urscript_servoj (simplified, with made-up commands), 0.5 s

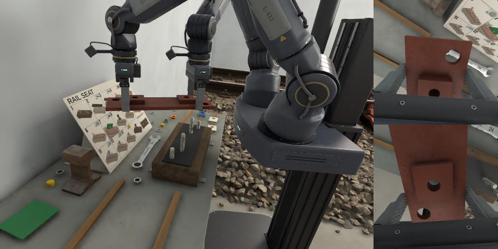R joints -35 40 14 105 -28 54 50, 343 61 287, 0 0 -100, 29 -96 0, 96. L joints -15 45 -4 78 -20 62 39, 553 126 287, 0 0 -100, 29 -96 0, 96. Torso joints 579. Base. Camera 351 752 514, 1 -91 -42, -100 -5 8
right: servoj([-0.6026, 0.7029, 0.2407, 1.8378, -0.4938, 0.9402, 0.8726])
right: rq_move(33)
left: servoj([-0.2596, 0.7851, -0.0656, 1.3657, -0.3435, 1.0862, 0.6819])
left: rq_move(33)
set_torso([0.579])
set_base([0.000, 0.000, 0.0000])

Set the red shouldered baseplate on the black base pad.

right: servoj([-0.6072, 0.7000, 0.2441, 1.8316, -0.4928, 0.9515, 0.8698])
right: rq_move(56)
left: servoj([-0.2604, 0.7777, -0.0653, 1.3653, -0.3411, 1.0958, 0.6834])
left: rq_move(56)
set_torso([0.580])
set_base([0.014, -0.137, -0.0001])
